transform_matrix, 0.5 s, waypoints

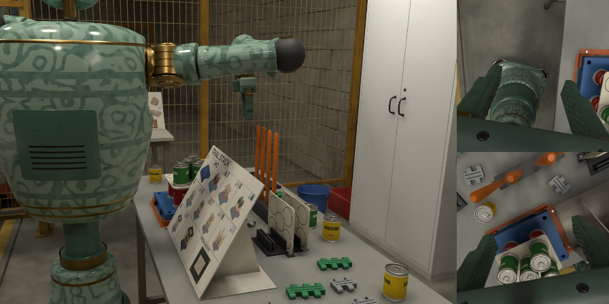R 255 -491 350, -5 -6 -100, -100 1 5, 82. L 367 19 374, 21 0 -98, 4 -100 1, 66. Base. Camera -1150 -276 563, 97 -10 -23, -10 -99 1
right matrix: -0.011 -0.999 -0.050 0.255 -0.998 0.014 -0.059 -0.491 0.059 0.049 -0.997 0.350; gripper: 0.082
left matrix: 0.977 0.036 0.212 0.367 0.036 -0.999 0.003 0.019 0.212 0.005 -0.977 0.374; gripper: 0.066
base: 0.000 0.000 0.000

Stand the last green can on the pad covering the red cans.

right matrix: -0.493 -0.863 -0.112 0.192 -0.862 0.502 -0.076 -0.596 0.122 0.059 -0.991 0.334
